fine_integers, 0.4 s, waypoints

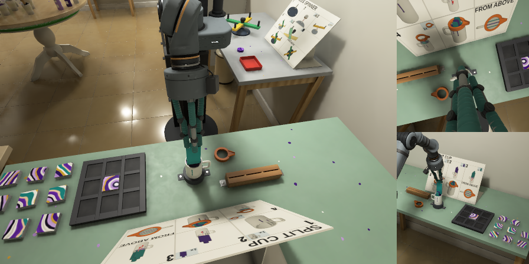R 710 -91 1010, 38 0 -92, 46 -87 19, 24. Camera 1018 -137 1427, -63 12 -76, 19 98 0
71022,-9062,100983,28899,7696,5778,2402

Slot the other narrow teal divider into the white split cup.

71049,-9042,97845,28908,7725,5778,1829
